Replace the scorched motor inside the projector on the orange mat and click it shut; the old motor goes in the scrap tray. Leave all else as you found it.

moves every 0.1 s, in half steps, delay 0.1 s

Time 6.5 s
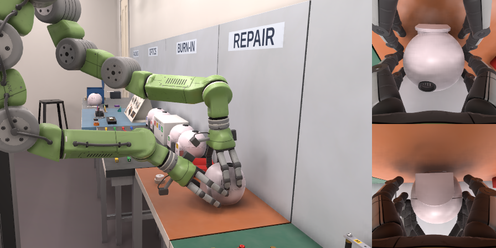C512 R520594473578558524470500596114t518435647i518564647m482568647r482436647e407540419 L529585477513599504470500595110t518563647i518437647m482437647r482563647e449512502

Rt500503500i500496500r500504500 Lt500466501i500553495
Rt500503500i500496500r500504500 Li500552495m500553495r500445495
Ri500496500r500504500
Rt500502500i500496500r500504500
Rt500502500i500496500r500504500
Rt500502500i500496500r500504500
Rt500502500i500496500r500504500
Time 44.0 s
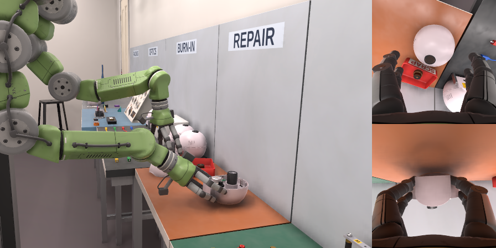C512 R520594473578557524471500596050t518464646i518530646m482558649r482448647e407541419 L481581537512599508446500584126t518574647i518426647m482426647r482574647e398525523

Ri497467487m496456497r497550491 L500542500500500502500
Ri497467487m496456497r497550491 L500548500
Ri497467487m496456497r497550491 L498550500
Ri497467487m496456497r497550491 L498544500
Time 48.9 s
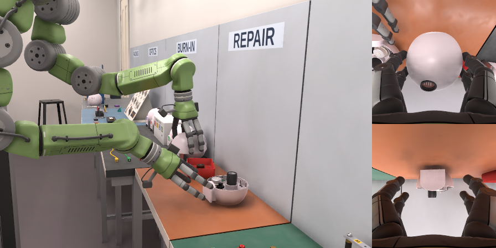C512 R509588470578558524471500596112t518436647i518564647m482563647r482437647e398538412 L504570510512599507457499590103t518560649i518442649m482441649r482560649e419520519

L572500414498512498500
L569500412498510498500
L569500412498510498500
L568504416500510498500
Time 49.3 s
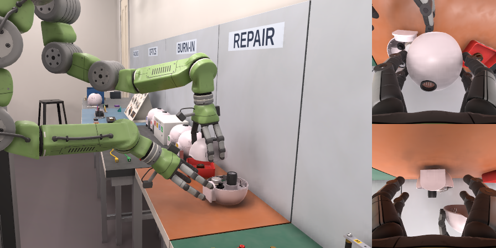C512 R509588470578558524471500596112t518436647i518564647m482563647r482437647e398538412 L520570491512599506464499593103t518560649i518442649m482441649r482560649e436515510

L558508429500510498500
L543512448498508498500
L521508473
L506502494
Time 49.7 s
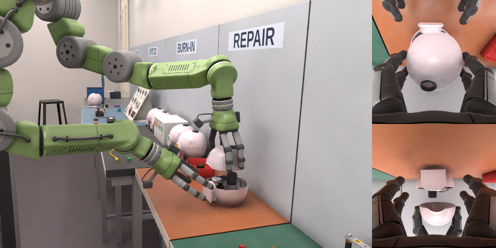C512 R509588470578558524471500596112t518436647i518564647m482563647r482437647e398538412 L531572477512599505470499595103t518560649i518442649m482441649r482560649e450507501

hold
L496500504
hold
hold
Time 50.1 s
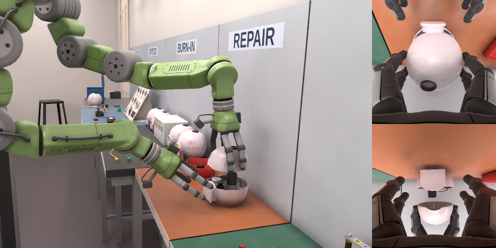C512 R509588470578558524470500596112t518436647i518564647m482563647r482437647e397538412 L531572477513599505470499595103t518560649i518442649m482441649r482560649e451507501

hold
L498500502r500486501
R498498502
hold
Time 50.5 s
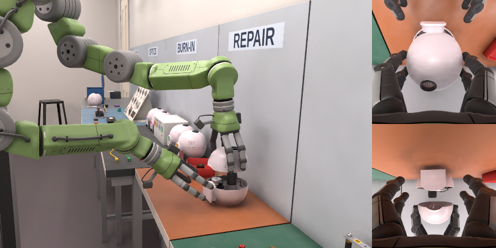C512 R509588470578558524470500596112t518436647i518564647m482563647r482437647e397538412 L531573477513599505470499595103t518560649i518442649m482441649r482560649e451507501

Lr500486502
hold
L498508500t501486501i500523501m500524501r500473501
L498522500498498500500t500475500i500540498m500540498r500457498
L496532500t500474501i500541498m500542498r500456498
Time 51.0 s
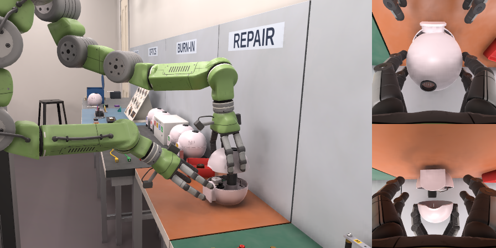C512 R509588470578558524470500596112t518436647i518564647m482563647r482437647e398538412 L531574477513599504470500595101t518559649i518442649m482442649r482559649e451507501

L496532502500498502500r500456498
L498528500
L498526500
L498526502
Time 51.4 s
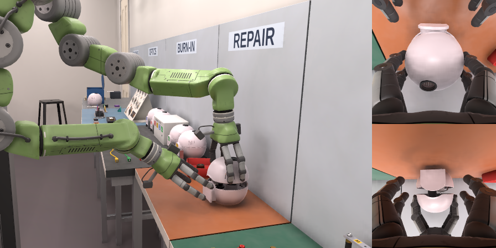C512 R509588470578558524471500596112t518436647i518564647m482563647r482437647e398538412 L531581477511599504468499595101t519560649i518442649m482442649r482560649e452508501

L498524502
L498522502
L498524502
L496536502
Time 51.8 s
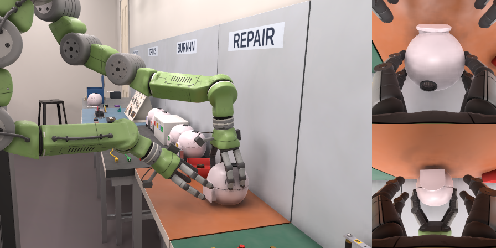C512 R509588470578557524470500596112t518436647i518564647m482563647r482437647e398538412 L532585477512599504468500595103t519561649i518442649m482441649r482561649e453509500

L496548504t499472501i500543498m500543498r500454498
L496552504
L496552506
L496544506
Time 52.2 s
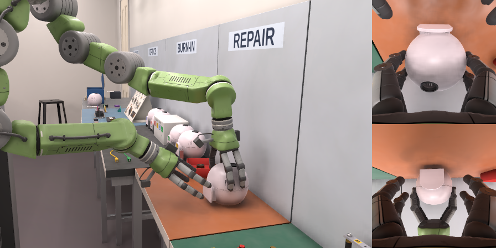C512 R508587470579557524470500596112t518436647i518564647m482563647r482437647e398538412 L532585476514599504468500595105t520564648i518442649m482442649r482564648e454508500

L496530506
L496518506
L496508506
L496500506
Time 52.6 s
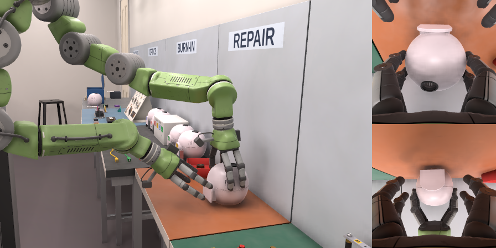C512 R509588470578557524471500596112t518436647i518564647m482563647r482437647e398538412 L532585476512599504469500595107t520564648i518441649m482441649r482565648e453509500

L496492504
L496490504
hold
hold
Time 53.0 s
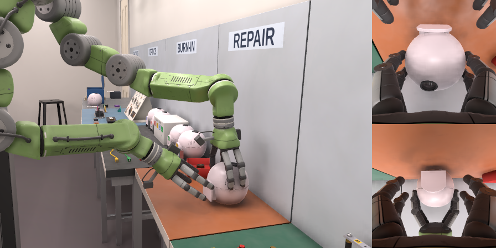C512 R510588470578558524471500596112t518436647i518564647m482563647r482437647e398538412 L532584477512599504469500595107t520564648i518440649m482440649r482565648e453510501

hold
hold
hold
L498496500
hold
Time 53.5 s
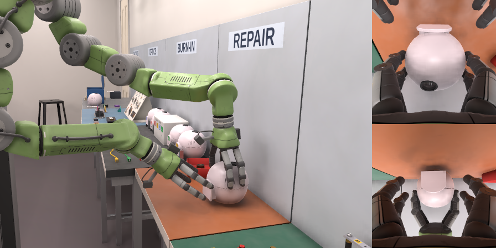C512 R509588470578558524470500596112t518436647i518564647m482563647r482437647e398538412 L531584477512599504469500595107t520564648i518440649m482440649r482565648e452510501

hold
L496496502
hold
hold
Rt500496500i500504500m500504500r500496500 L498506500t499478502i500534500m500535500r500463502
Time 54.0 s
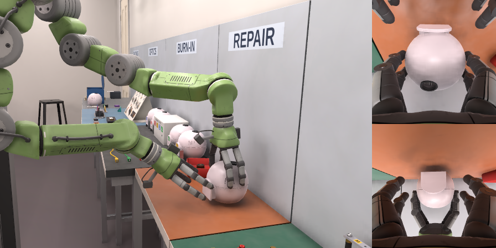C512 R509588470578558524470500596112t518436647i518564647m482563647r482437647e398538412 L531584477512599504469500595107t520564648i518440649m482440649r482565648e452510501

Rt500491500i500509500m500510500r500490500 L498510500t500493502i500511502m500512502r500488503
Rt500491500i500509500m500510500 Lt500501500i500499500m500499500r500501500
Rm500506500 Lm500498500
Rm500501500r500498500 Lt500501500i500498500m500498500r500501500
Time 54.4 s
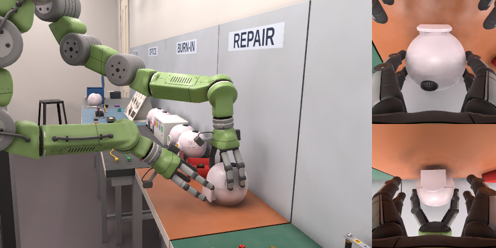C512 R509588470578558524470500596126t518428647i518572647m482573647r482428647e398538412 L531585477512599504468500595110t521565648i518440649m482439649r482567647e452510500

R498498500 L498496502t500502500i500498501m500498501r500501501
R498490498498500504500 L498476502t499506499i500494500m500494500r500504500
R496480496497500510500m500500499 L498454502t498509499i500492499m500492499r500505500
R494472496495500514500 L496438502t498506499i500492498m500493498
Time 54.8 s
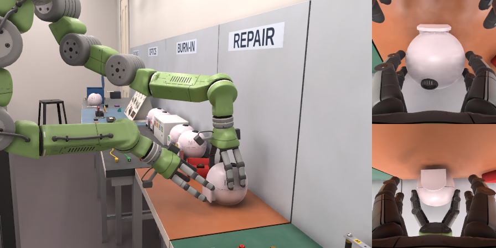C512 R509587469577559524471500596126t518426647i518574647m482574647r482425647e397538412 L531583477512599504469500595117t521569647i518435649m482435649r482569648e452510501

R494472496495500516500 L494428502500500498500m500495498
R496474496495500516500 L481424511503500490500i500496499r500501500
R496476498495500514500 L465424520507500480500i500498499m500498499
R494484500496500508500 L453436527509500474500
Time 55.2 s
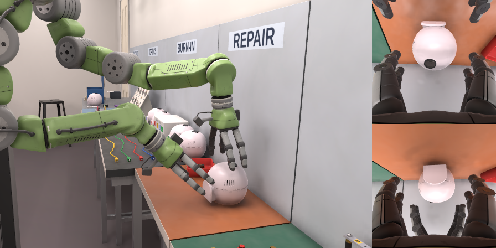C512 R508582468570568522470500596126t518426647i518574647m482574646r482425647e399538414 L530568478515599505469500595126t519574646i518427647m482428647r482574647e448509502

Re504502502 L449448529510500471500t500499500m500499500e413532523
R498498500 L455462526511498473500
L467472520507498480500
L483486511503500490500
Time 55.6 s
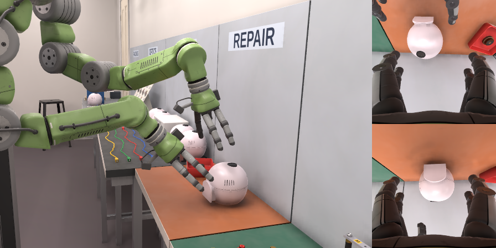C512 R508580468568571521470500595126t518426647i518574647m482574646r482425647e400538415 L521556483535593511468501595126t519574646i518427647m482426647r482574647e431516506

hold
hold
L498500500
hold
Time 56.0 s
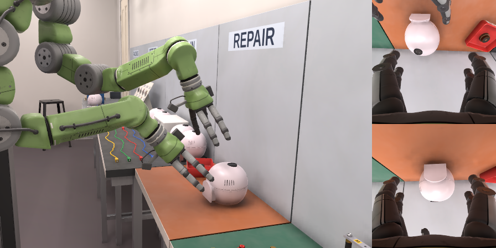C512 R508580468568571521470500595126t518426647i518574647m482574646r482425647e400538415 L519555485539591512468501595126t519574646i518427647m482426647r482574647e427518507

hold
R494498500 L496500500
R494496500
L496500500
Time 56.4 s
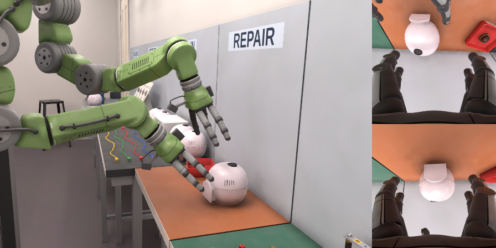C512 R508580468568571521470500596126t518426647i518574647m482574646r482425647e400538415 L519555485539591513468501595126t519574646i518427647m482426647r482574647e427518507

hold
hold
hold
hold
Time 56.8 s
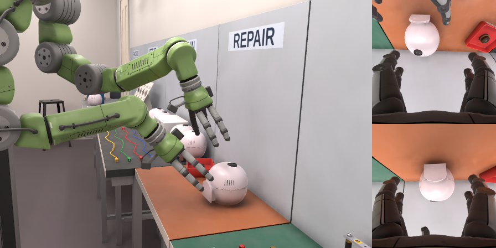C512 R508580468568571521470500596126t518426647i518574647m482574646r482425647e399538415 L519555485539591513468501595126t519574646i518427647m482426647r482574647e427518507

hold
hold
hold
hold
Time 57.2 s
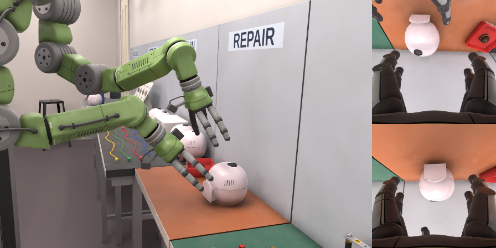C512 R508580468568571521470500595126t518426647i518574647m482574646r482425647e399538415 L519555485539591512468501595126t519574646i518427647m482426647r482574647e427518507

done
